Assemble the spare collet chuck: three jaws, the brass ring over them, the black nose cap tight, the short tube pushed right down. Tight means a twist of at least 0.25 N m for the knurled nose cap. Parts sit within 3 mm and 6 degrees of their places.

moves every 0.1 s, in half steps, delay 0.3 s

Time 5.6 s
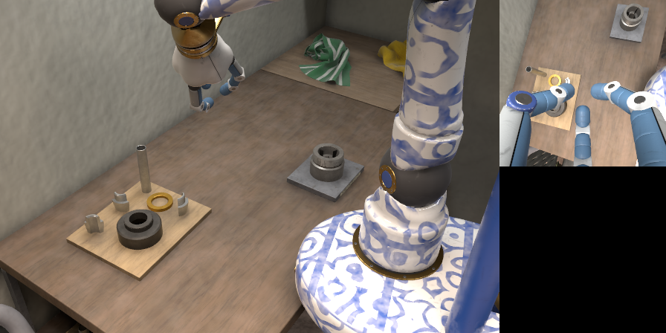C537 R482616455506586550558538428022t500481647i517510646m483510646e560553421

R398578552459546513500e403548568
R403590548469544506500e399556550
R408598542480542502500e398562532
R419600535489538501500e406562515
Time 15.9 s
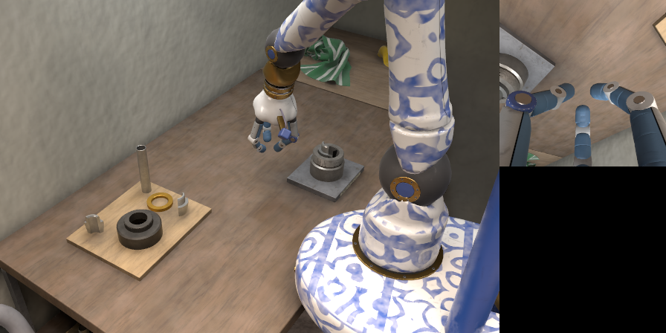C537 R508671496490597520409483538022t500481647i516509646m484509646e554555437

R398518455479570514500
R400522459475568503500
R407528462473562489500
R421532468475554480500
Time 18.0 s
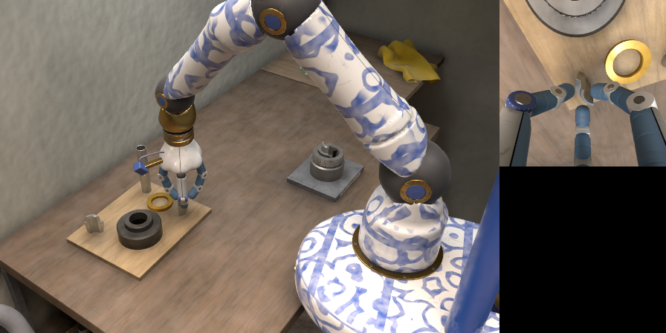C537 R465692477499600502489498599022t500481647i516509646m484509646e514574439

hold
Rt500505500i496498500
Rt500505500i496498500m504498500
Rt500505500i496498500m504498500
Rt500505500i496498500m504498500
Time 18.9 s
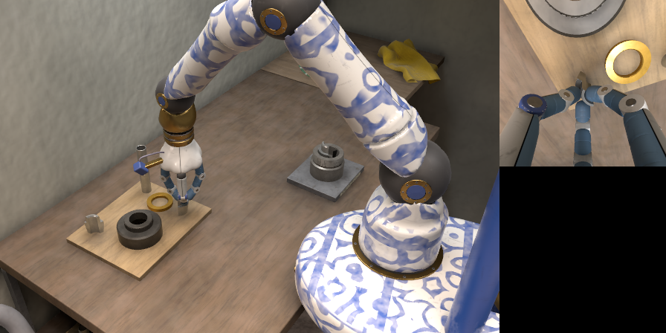C537 R465692477498600502489498599007t500490647i511506647m490506647e514574439

R500494500
R500484500m505499497
R506470502
R513452506
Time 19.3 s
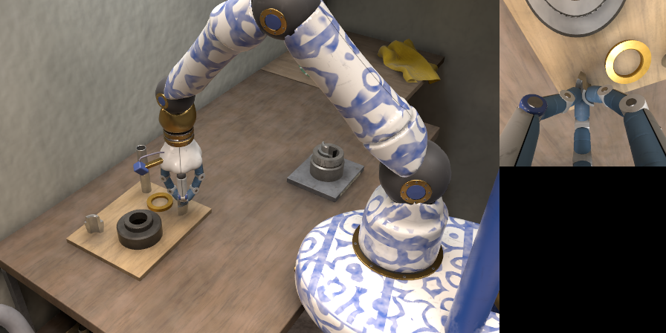C537 R465692477498600502489498599003t500491646i510506647m492504646e514574439

R533436513500502500500
R561430526498504499500
R585438534498504499500
R599448540498506499500
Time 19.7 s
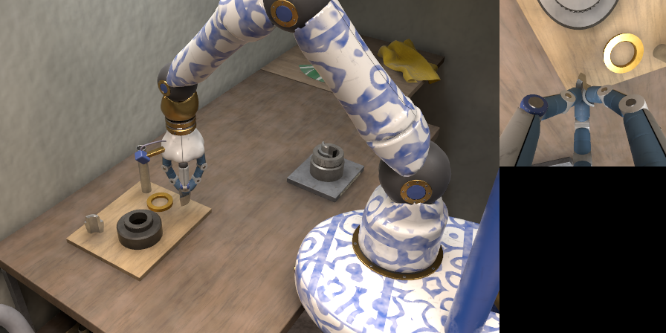C537 R467683478498600502490498599003t500492646i510506647m492504646e517571438

R603460541498506499500i493494496m506500498
R606468543498506499500
R609474546498508499500
R609480543500508497500
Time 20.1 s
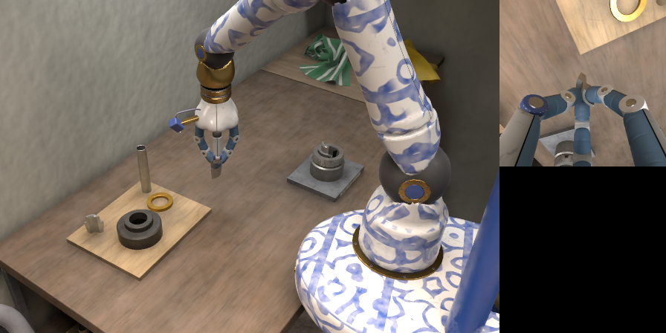C537 R486671485498600502493498600003t500492646i510506647m492504645e533561438

R609486543501506498500
R609488546501506498500
R609492546498506499500
R611496547498508499500
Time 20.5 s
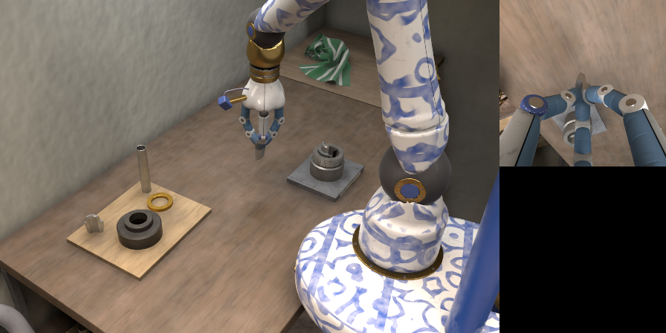C537 R510666494498600501499499600003t500492646i510506647m493504646e547557438

R608502545500508497500
R602506542501506498500
R587512536501506498500
R560518524m505501497
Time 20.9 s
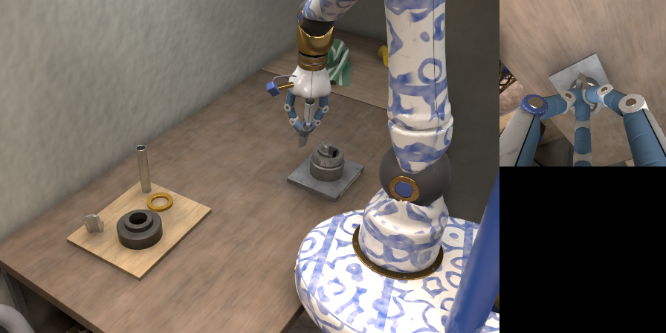C537 R534664504498600501504499600003t500492646i510506647m493504646e555555440

R532516515
R513508506
hold
Rt501503498i492493495m505500498
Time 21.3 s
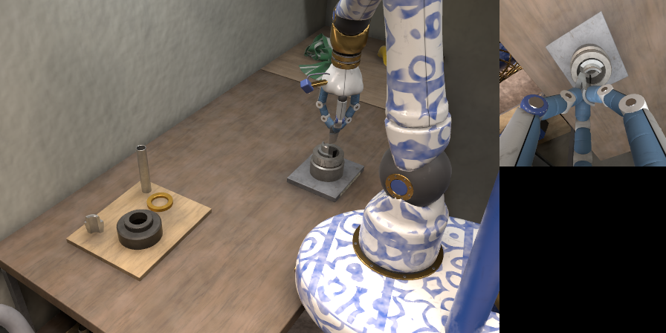C537 R551667510498600501507499600003t500492646i510506647m493505645e555556444

hold
R500500500500502503500
R501504498501502506500
R501506498502500507500t501504499i491494495m504501499
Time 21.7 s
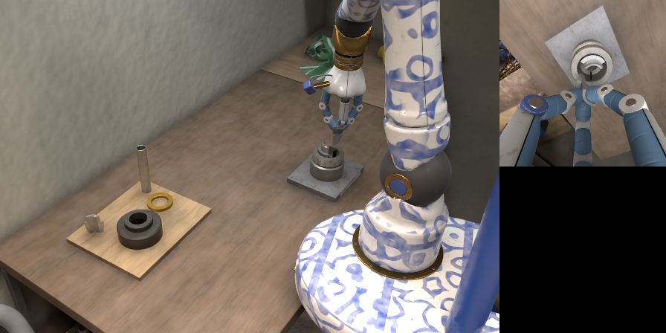C537 R552668511499600501507499600003t500492646i510506647m493505645e555556445

R501506498503500510500
R501510498501500508500
R501520498501500506500
R500530500
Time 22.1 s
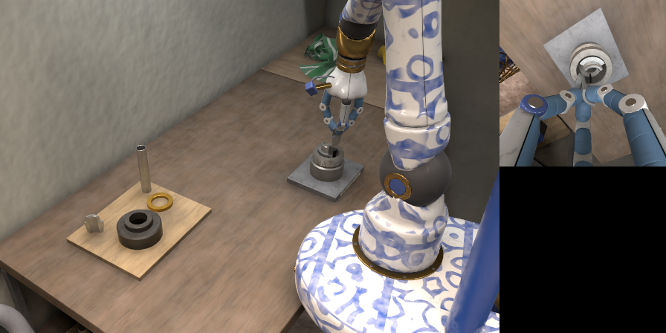C537 R552669511495600502508498600004t500492646i510506647m492505645e555556445

R499532502
R499530502
R499528502
R500524500
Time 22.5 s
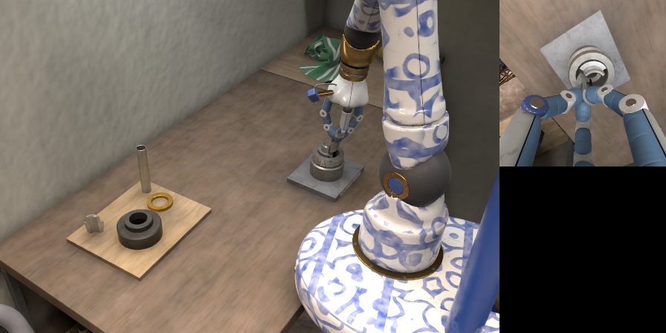C537 R552674510491600503508498600003t500492646i510506647m492505646e555557448

R500520500
R499512502
R499506502
hold
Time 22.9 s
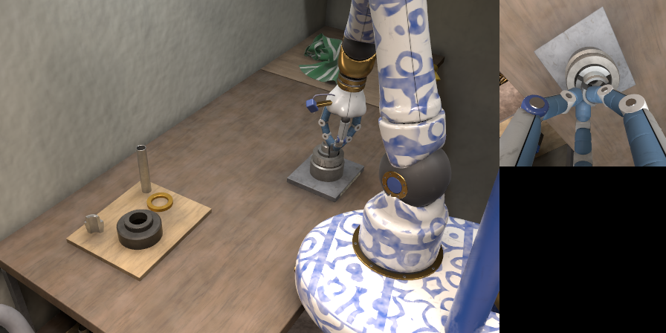C537 R552680511491600503508498600003t500492646i510506647m492505646e551559453

hold
Rt501502499i493495496m503500499
R500498500t500501500i498498499m501500500
R500488500t500499500i501500500m499500500
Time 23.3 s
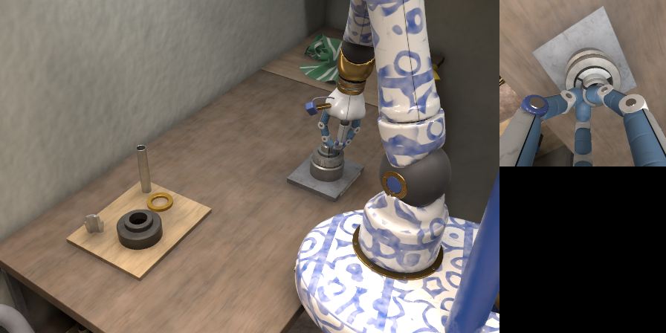C537 R551682511491600503508498600003t500492646i510506647m492505646e551560454

R498476499t500499500i501501500m499501500
R485466493502500501500t500498500i501501500m498502500
R467460487504498501500t500495500i503502500m497503500
R436466475513498503500t500491500i506503500m493504501
R409478464518498506500t500492500i504502500
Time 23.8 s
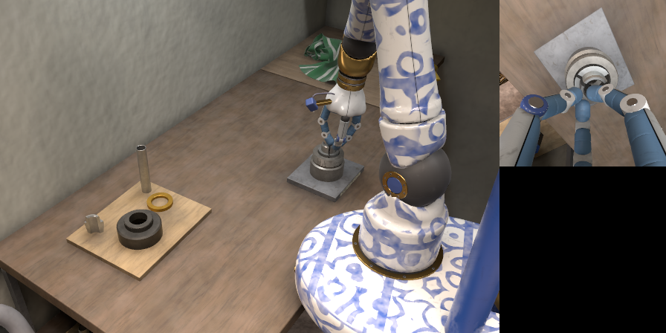C537 R551678511491600503508498600006t500491647i511507647m491505646e552559452

R395486455517496508500
R388492455515496510500
R387496456510496510500m499500500
R390496456504494511500
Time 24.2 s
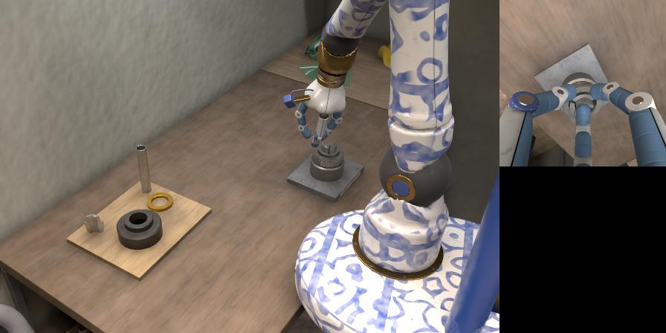C537 R535672505488598513506488599020t500482647i516510647m485509647e557555441

R388498457501494508500m499500500
R387500456498496506500
R386504458497494508500
R386504458497494508500
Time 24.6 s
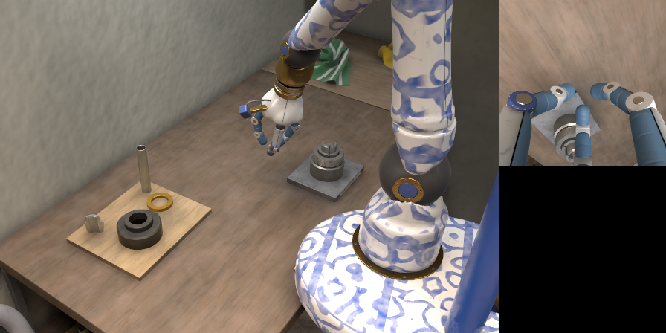C537 R509671496480596519504481598021t500481647i516510647m484509647e557554436

R386506458497494508500
R386508458497494508500
R384508459498494506500
R386510460496496505500e426530487
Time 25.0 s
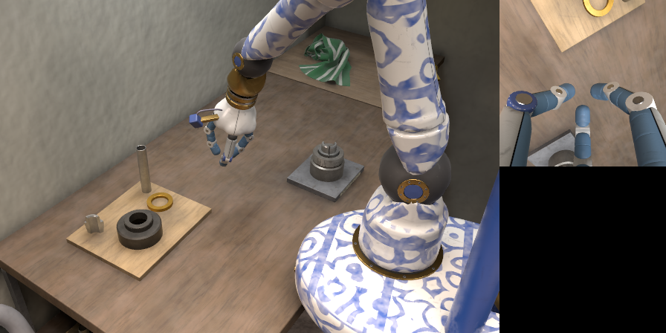C537 R484671486476596516501483599022t500481647i516510647m484509647e546556436

R386512458494496501500e422538486
R384514459494494495500
R383516461492494488500
R383520461489494478500
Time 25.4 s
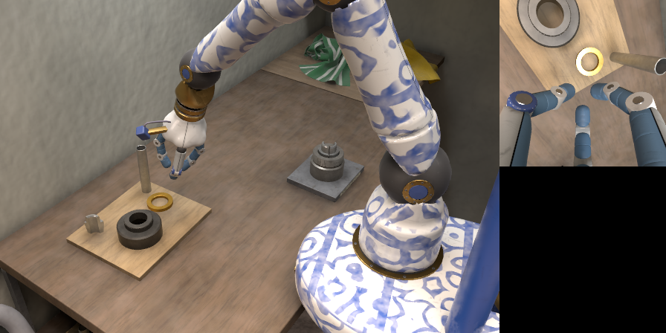C537 R459673477473595513497486599022t500481647i516510647m483509647e531562434

R386524460488496473500
R395530465490496471500
R426532474492496478500
R457530486496498486500
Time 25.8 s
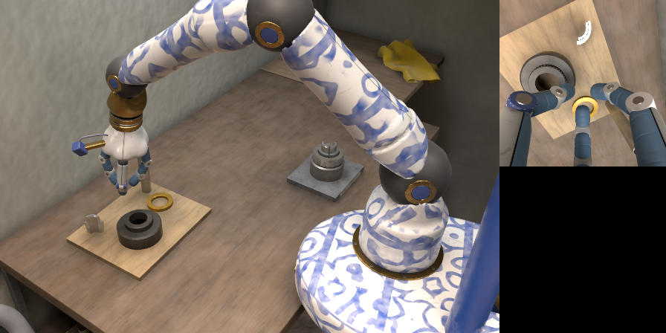C537 R433677468485599505492494599022t500481647i516510647m483509647e511575432

R484516495
R496506499
hold
hold
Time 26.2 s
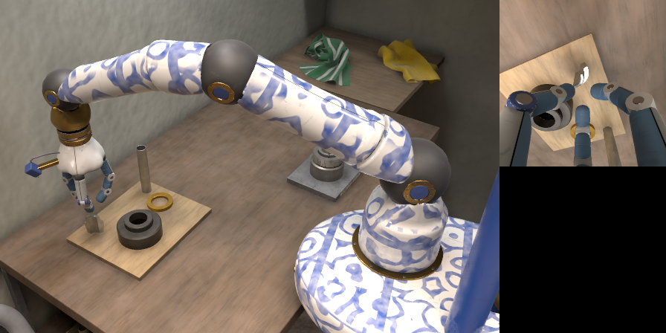C537 R420683462501600500490500599022t500481647i516510647m483509647e493598435

R502518501500500503500
R503536500502500504500
R500538500
R500532500
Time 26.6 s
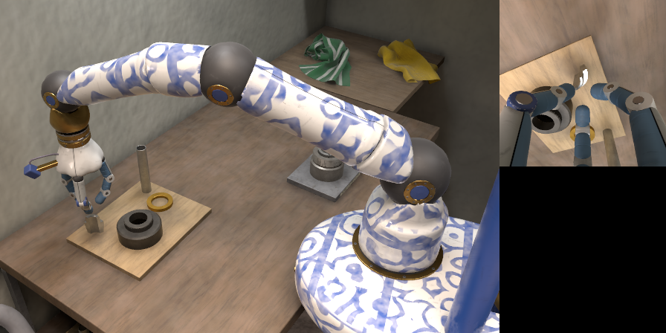C537 R419684463500600500490500599022t500481647i516510647m483509647e493599435

R500518500
hold
hold
hold
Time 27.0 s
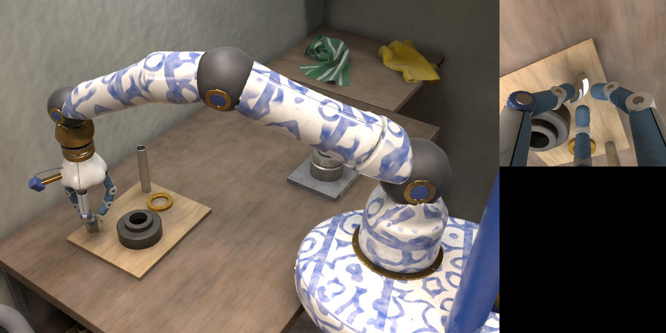C537 R419691462498600501490499599022t500481647i516510647m483509647e492601434

Rt500505500i495497500m505497500
hold
Rt500505500i494496500m505497500
Rt500505500i494496500m505497500
Rt500505500i494496500m505497500
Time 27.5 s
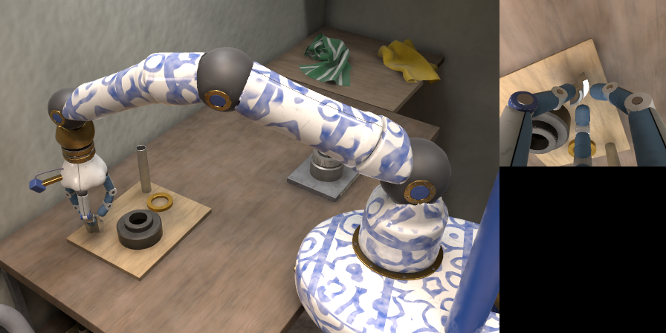C537 R419692462498600501490499599017t500484647i514509647m485508647e492601434

Rt500505500i494496499m505497500
Rt500502499i496498498m503498499
Rt500506497i493495495m506496496
Rt500507496i492494495m507495495
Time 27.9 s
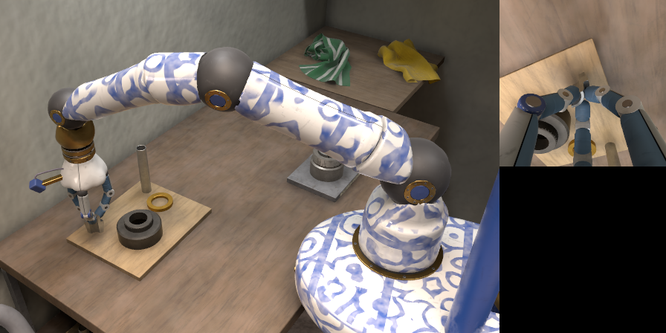C537 R419692462498600501490499599006t500488647i509505648m490506648e492601434

Ri494495496
R500494500m505496496
R500482500i495494496
R502462501
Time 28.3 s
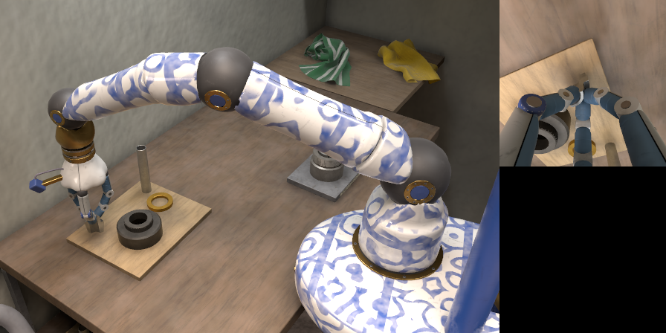C537 R419692462498600501490499599003t500489647i506505647m493505647e492601434

R502440501
R517430508
R545430520500502500500i496494496m504495497
R576440532498504499500
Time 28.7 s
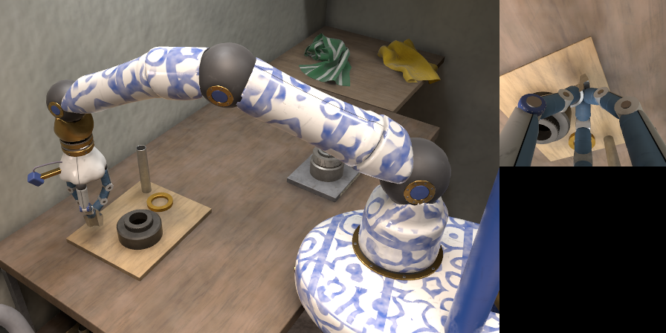C537 R420686463498600501490499599003t500489647i506505647m493505646e493599434

R594452542498504499500
R602466545501504498500
R605474548501504498500
R605478548500504497500
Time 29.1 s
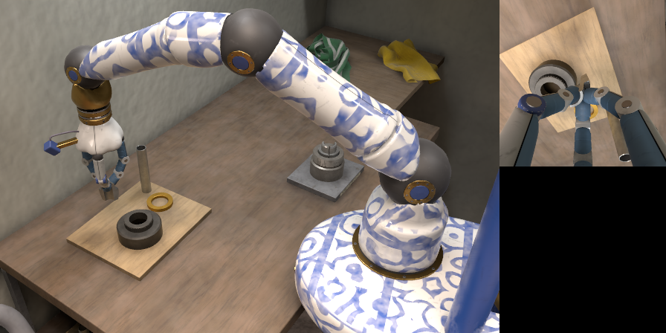C537 R431672468498600501492499600003t500488647i507505646m493505646e501586434

R608482547500506497500t500507496i496494497m503496498
R610484549
R608488547500504497500
R608490550500506497500
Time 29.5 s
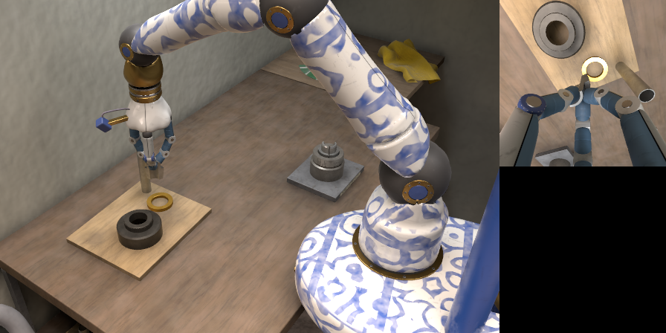C537 R454667478498600501495499600003t500488647i507505646m493505646e516572436

R608492547
R608492547501504498500
R607494549501504498500
R607496549500506497500
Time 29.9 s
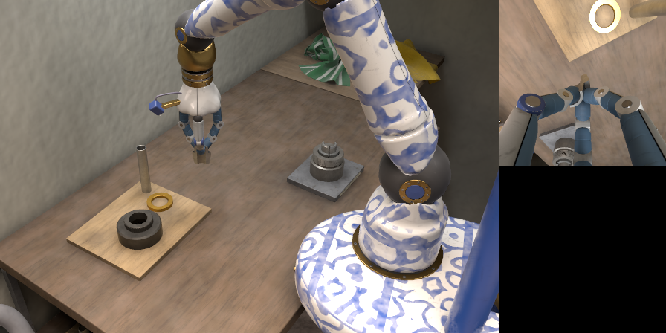C537 R478664488498600501498499600003t500488647i507504646m492505646e529563438

R607498549i497494497m502495498
R607498549501504498500
R605498548501506498500
R608502547
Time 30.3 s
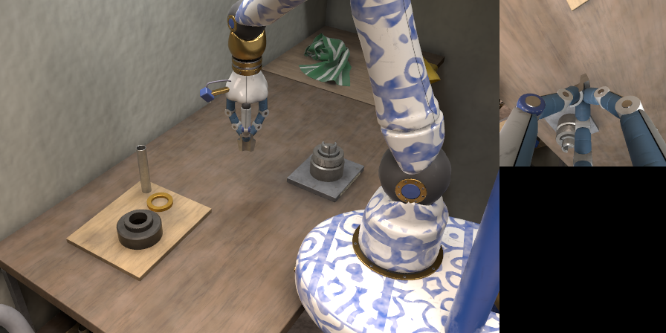C537 R502664498499600502502498600003t500488647i507504646m492505646e541559440

R605504548500504500500
R602506548500504500500
R598510544501504498500
R581514536501504498500
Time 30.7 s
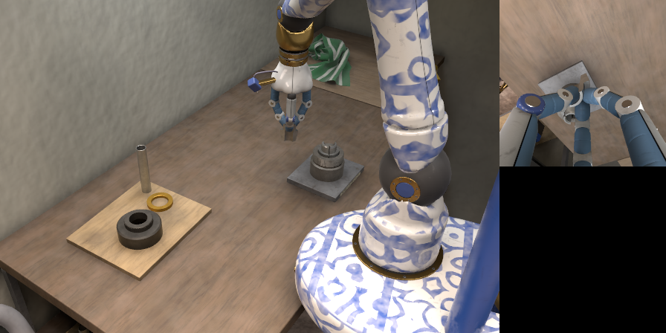C537 R526664508499600502505498600003t500488647i507504646m492504646e548557442

R557516525
R530512514
R511506506
hold
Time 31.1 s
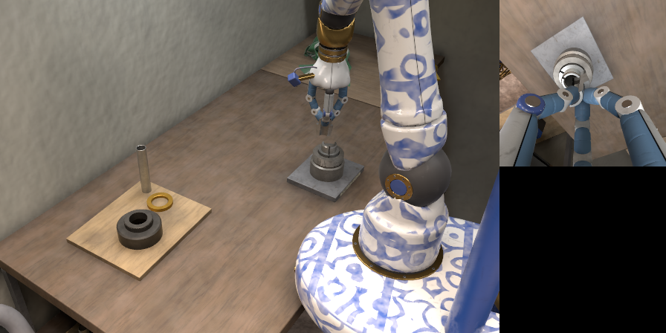C537 R546667517499600502507498600003t500488647i507504646m492504646e551558448

hold
hold
R499502502497500498500
R499506502494498498500
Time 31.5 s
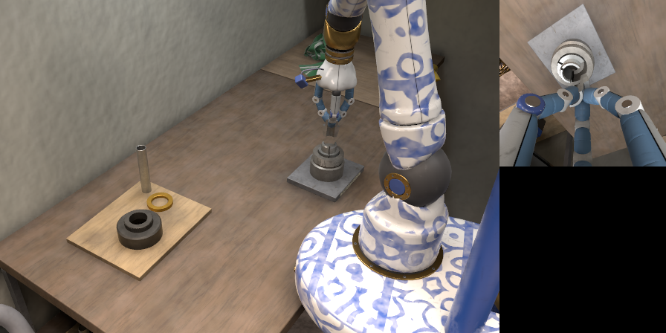C537 R548668518500600502507498600003t500488647i507504646m492504646e550559450

R496508502494496498500
R499512502494496498500
R500520500496498499500
R500530500
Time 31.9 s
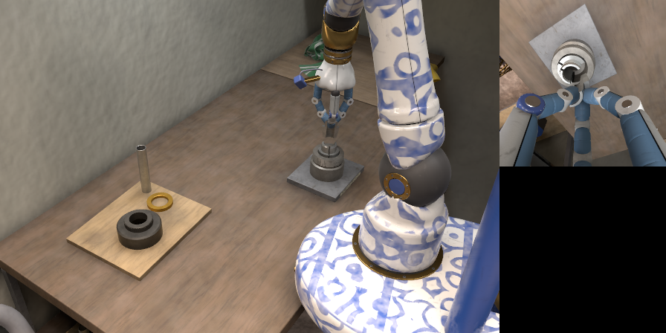C537 R548669518501600499506501600003t500488647i507504646m492504646e549559452

R500532497
R500528497
R501524498
R501522498
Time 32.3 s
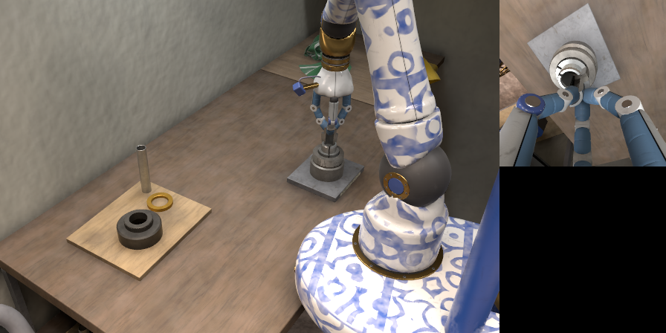C537 R548674518502600497505503600003t500488647i507504646m492504646e546562456

R500520500
R500516500
R500508500
hold
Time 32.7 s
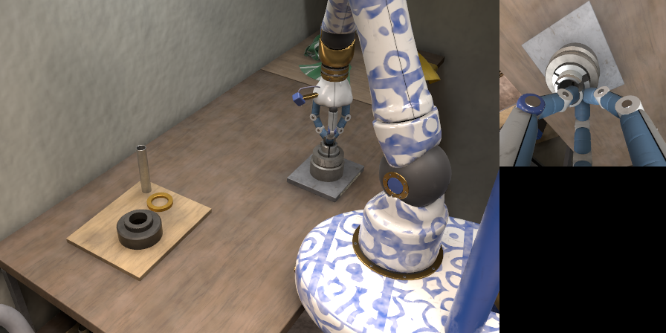C537 R548680518502600497505503600003t500488647i507504646m492504646e544563459

hold
R500500500t500506497i498496498m502497498
R500498500t500502499i499499499m501499499
R500490500t500499500i501500500m499500500
R498478499t500499500i501500500m499500500
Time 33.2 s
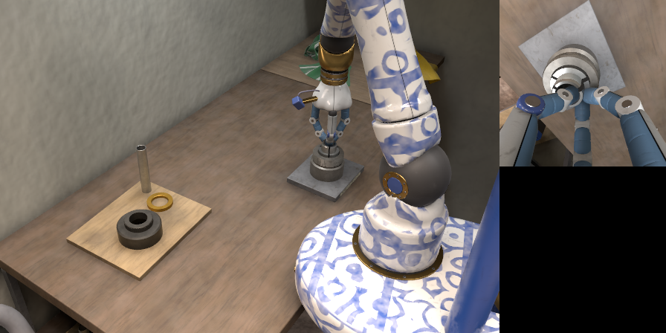C537 R548682518502600497505503600003t500488647i507504646m492504646e544564460

R489466494502498501500t500498500i502501500m498501500
R473458489506492502500t500498500i502501500m497501500
R443466478516484505500t500493500i509505500m492505500
R415478466525478510500t500488499i513507500m488507500
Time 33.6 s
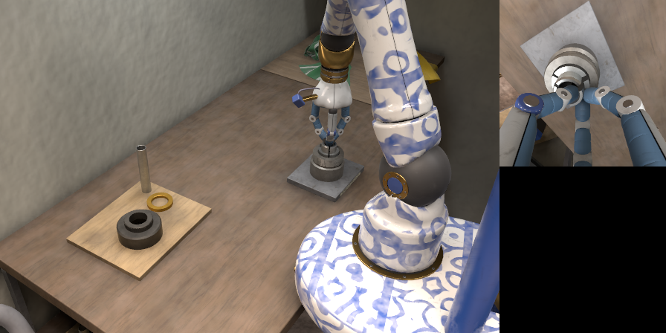C537 R548680518502600497505503600006t500486647i508505646m491505646e544563459

R400488459526474513500t500484499i516509500m485509500
R394496459521470512500t500483500i517510501m484510501
R393500461511470509500t500483500i517510500m483510500
R393504461505470507500t500484500i516509500m484509500
